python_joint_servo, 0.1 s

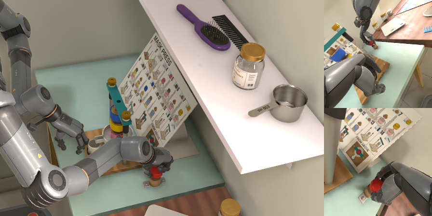R joints 21 51 -55 95 25 -37 40, 561 -208 54, 0 0 -100, 94 34 0, 36, tips 17 22 123, 26 74 124, 6 74 124, -13 40 61. L joints 25 32 -92 116 -14 -73 80, 307 -59 81, -1 0 -100, -91 42 1, 34, tips 17 -21 124, 26 -72 125, 6 -72 125, -13 -40 66. Torso joints 763. Base. Camera 139 -1202 1350, 29 67 -68, 94 -32 8
right.servo_j([0.359, 0.886, -0.957, 1.653, 0.429, -0.637, 0.689])
right.gripper.move(0.036)
right.move_thumb(0.017, 0.022, 0.123)
right.move_index(0.026, 0.074, 0.124)
right.move_middle(0.006, 0.074, 0.124)
right.move_ring(-0.013, 0.040, 0.061)
left.servo_j([0.435, 0.560, -1.609, 2.031, -0.237, -1.279, 1.393])
left.gripper.move(0.034)
left.move_thumb(0.017, -0.021, 0.124)
left.move_index(0.026, -0.072, 0.125)
left.move_middle(0.006, -0.072, 0.125)
left.move_ring(-0.013, -0.040, 0.066)
torso.move(0.763)
base.move(0.000, 0.000, 0.000)

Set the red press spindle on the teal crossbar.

right.servo_j([0.383, 0.946, -0.930, 1.776, 0.476, -0.728, 0.701])
right.gripper.move(0.021)
right.move_thumb(0.020, 0.046, 0.116)
right.move_index(0.025, 0.061, 0.122)
right.move_middle(0.006, 0.062, 0.121)
right.move_ring(-0.013, 0.041, 0.058)
left.servo_j([0.435, 0.560, -1.609, 2.031, -0.237, -1.278, 1.393])
left.move_index(0.025, -0.072, 0.125)
left.move_middle(0.006, -0.073, 0.125)
